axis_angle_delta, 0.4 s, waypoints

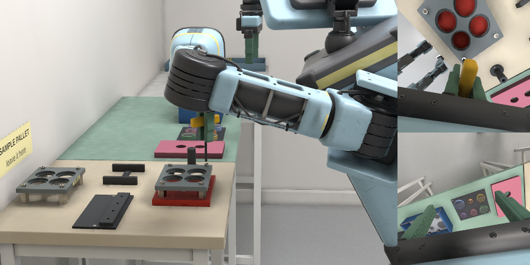R 375 -398 247, 0 0 -100, 0 100 0, 110. L 424 32 121, 0 0 -100, 72 -69 0, 15. Base. Camera 127 1398 511, 22 -94 -26, -98 -22 -2

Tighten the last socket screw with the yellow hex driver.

right position: 0.0 0.0 0.0
left position: 0.0 -0.1 0.1; rotation: 0.00 0.00 1.00 52.2; gripper: 0.0
